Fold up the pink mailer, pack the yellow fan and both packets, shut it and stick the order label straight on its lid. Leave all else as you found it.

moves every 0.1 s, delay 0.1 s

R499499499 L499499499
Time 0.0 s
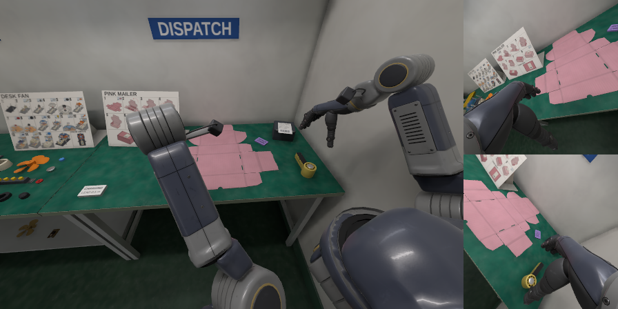C540 R567573357500600500460500592096t515488623i521606624m504606625r487607622l472604602e609574286 L461584328500600500540500408096t515512623i521394624m504394625r487393622l472396602e503585258

R499496498 L499497499
R500489498e500491500 L500490498e500491500
R500481498e500483500 L500481498e500482500
R499477498e500479500 L500477498e500478500
R499480498e500481500 L499480498e500480500
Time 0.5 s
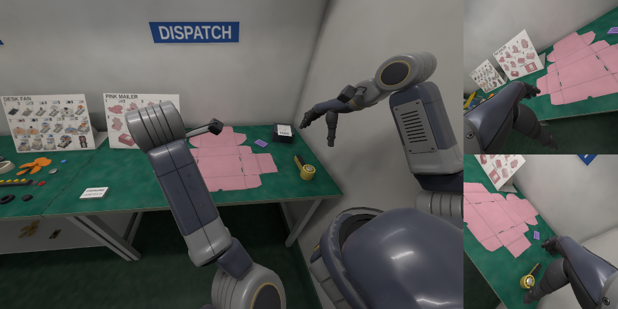C540 R567572357500600500460500592096t515488623i521606624m504606625r487607622l472604602e609574286 L461584328500600500540500408096t515512623i521394624m504394625r487393622l472396602e503584258

R499486499e500486499 L499486499e500486499
R500494499
hold
hold
hold
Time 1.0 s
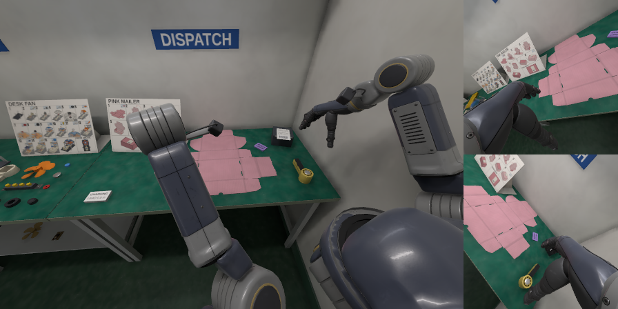C540 R568573357500600500460500592096t515488623i521606624m504606625r487607622l472604602e609574286 L461584328500600500540500408096t515512623i521394624m504394625r487393622l472396602e503585258

hold
B501501498
B506506488
B514515471
B523523454
B529529443
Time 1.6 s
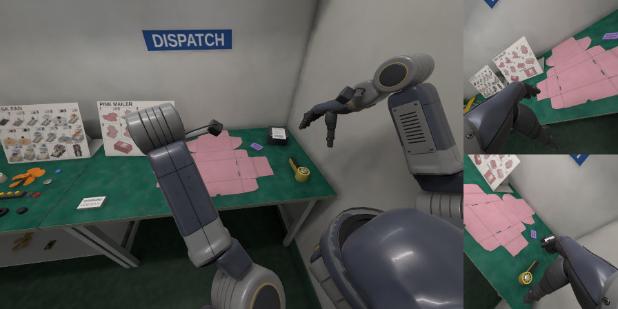C540 R567573357500600500460500592096t515488623i521606624m504606625r487607622l472604602e607574287 L460584328499600500540500408096t515512623i521394624m504394625r487393622l472396602e501585258

B532532437
B532532437
B529529442
B524524452
B516516467
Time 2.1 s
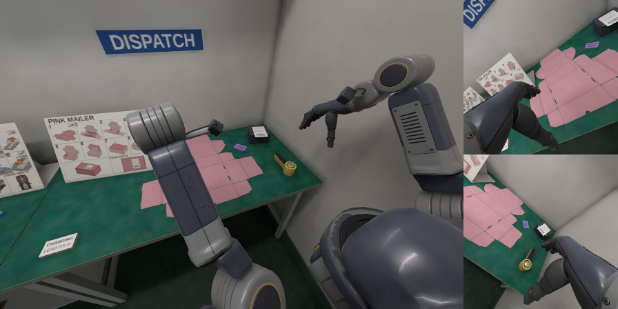C540 R568573357500600500460500592096t515488623i521606624m504606625r487607622l472604602e610574286 L461585328500600500540500408096t515512623i521394624m504394625r487393622l472396602e504585258

B507507486
hold
hold
hold
hold
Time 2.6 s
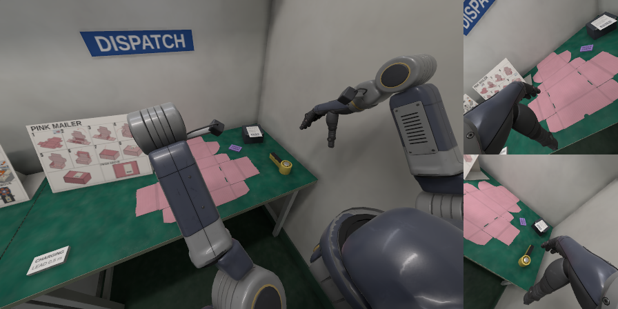C540 R568573357500600500460500592096t515488623i521606624m504606625r487607622l472604602e608574286 L461584328500600500540500408096t515512623i521394624m504394625r487393622l472396602e502585258

hold
hold
hold
hold
Rt504502501i500502499
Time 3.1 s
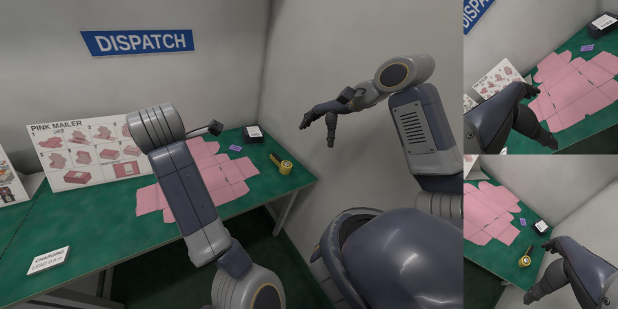C540 R568573357500600500460500592096t515488623i521606624m504606625r487607622l472604602e609574286 L461584328500600500540500408096t515512623i521394624m504394625r487393622l472396602e503585258

Rt531521502i501510496m500507499r500502499
Rt555551491i503526485m500518496r499512496l498504498
Rt555579471i505533477m500532489r497520491l494509493
Rt521589454i505528477m500537480r496532480l490515487
Rt490569460m501524485r496525482l490516485
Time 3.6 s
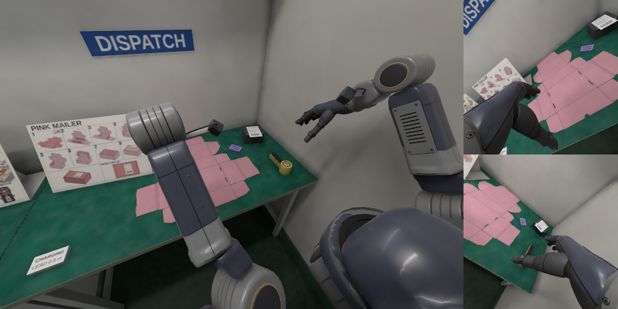C540 R568573357500600500460500592059t579563599i525635606m504638615r485628612l467611598e609574286 L461584328500600500540500408096t515512623i521394624m504394625r487393622l472396602e503585258

Rm501511491l493511488
Rt489512493i500503497m500504496r499501499l497503496
Rt493500504i501495505m500481513r501490509l499500500
Rt491491512i502485512m500431519r503454521l502484512
Rt484485515i502475518m501396486r506409500l510440514
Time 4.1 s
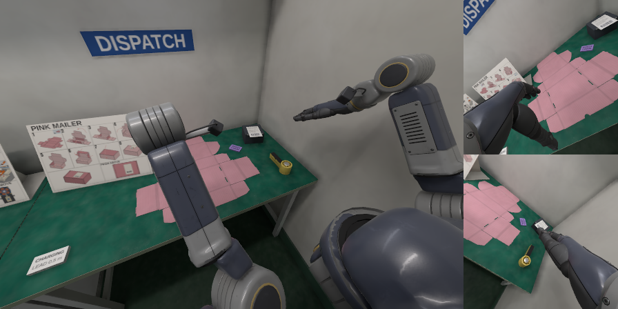C540 R568573357500600500460500592017t557598582i527635607m504625621r484627612l461618591e609574286 L461584328500600500540500408096t515512623i521394624m504394625r487393622l472396602e503585258

Rt477483513i502483511m501414445r506408454l517418483
Rt481487506i501489506m501459441r504444438l514437456
Rt488492502i500491504l509475454
Rt495497500l503499477
Rt500498501m500500497r500501496l501501493
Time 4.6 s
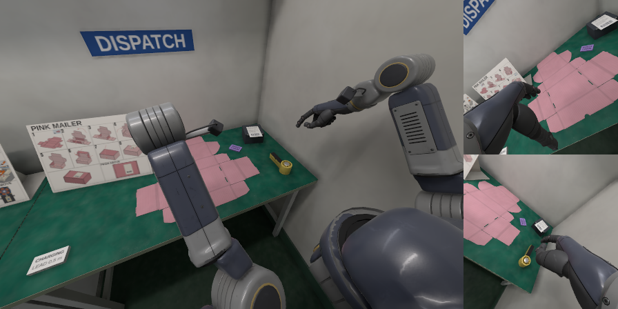C540 R568573357500600500460500592000t533580594i529611621m505540565r490537560l478537557e609574286 L461584328500600500540500408096t515512623i521394624m504394625r487393622l472396602e503585258

Rt500498501 L499499499
Rm500500499 L498498502501501500500
Rt500499500l500500499 L496495506503502501500e495502506
L494491511505502502500e490505511
L493487517506504504500e486506515
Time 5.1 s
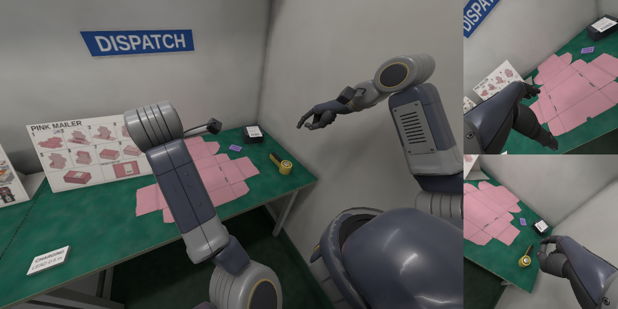C540 R568573357500600500460500592000t533578595i529610621m505540564r490538559l478537555e609574286 L460582331498600504538504408096t515512623i521394624m504394625r487393622l472396602e501585260

L490485521507505505500e482507518
R499499499 L488483525508507506500e477508521
L487483527509508507500e471510523
L486484529508509509500e467511523
L484487530507510510500e463511523
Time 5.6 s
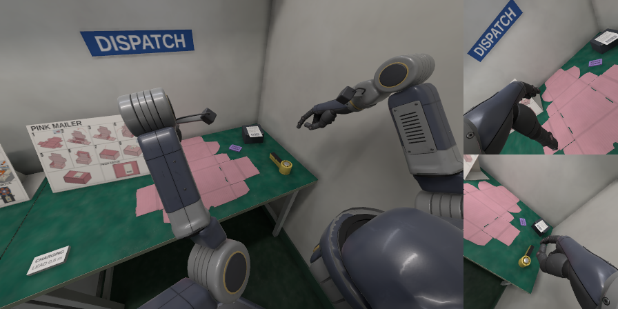C540 R567573357500600500460500592000t533578595i529610621m505540564r490538559l478537554e609574286 L453574346487597518524521405096t515512623i521394624m504394625r487393622l472396602e487590272

L483490530506511510500e458512522
L481497529504512511500e454513519
L479505528502512511500e450514516
L477514526500512510500e448514512
L474523523497512509500e446514507
